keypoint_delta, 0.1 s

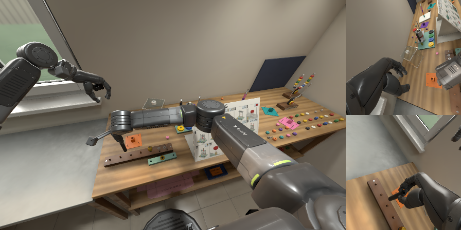R -255 479 335, 0 100 0, -70 0 71, 7, tips 15 37 124, 25 59 125, 6 59 125, -10 41 57, -21 41 52. L -321 302 442, 0 100 0, -64 0 -77, 27, tips 15 -26 125, 24 -68 125, 6 -68 125, -10 -40 66, -21 -39 59. Base. Head -15 42. Camera 634, 0 68 74, 100 0 0

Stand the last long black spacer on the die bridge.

R545483532495500505505500495t503519492i497490496m500491496r499501500l500501500 L501500501503500503497500496t500500500i500500500m500500500r500500500l500500499 B500500500
